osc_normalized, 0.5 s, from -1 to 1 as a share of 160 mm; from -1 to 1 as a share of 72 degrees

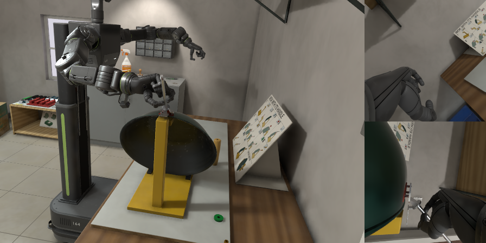R 596 -736 342, 65 -66 -38, 75 49 44, 0, tips 15 31 90, 16 46 91, 5 37 53, -9 36 47, -18 35 42. L 572 298 346, 25 -2 -97, -96 8 -25, 23, tips 13 -15 91, 14 -64 92, 5 -37 62, -8 -34 55, -18 -33 50. Base. Camera 733 -1420 538, -12 94 -33, 98 16 8

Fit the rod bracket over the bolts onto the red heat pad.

[0.000, 0.002, -0.018, 0.000, 0.000, 0.000, 0.99, 0.000, 0.000, 0.000, 0.000, 0.000, 0.000, 0.000, 0.000, 0.000, 0.000, 0.000, 0.000, 0.000, 0.000, 0.000, 0.000, 0.000, 0.000, 0.000, 0.000, 0.000, 0.44, 0.000, 0.000, 0.000, 0.000, 0.000, 0.000, 0.000, 0.000, 0.000, 0.000, 0.000, 0.000, 0.000, 0.000, 0.000, 0.000, 0.000, 0.000]
